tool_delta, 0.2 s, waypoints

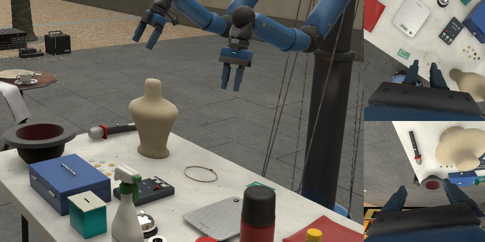R -149 356 1997, -45 88 -17, 57 13 -81, 94. L 162 422 1580, -17 96 -22, -90 -6 43, 31. Camera 762, 0 32 95, 100 -1 0

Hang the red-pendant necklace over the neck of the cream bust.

R500486501502493500500 L486503529495514510494
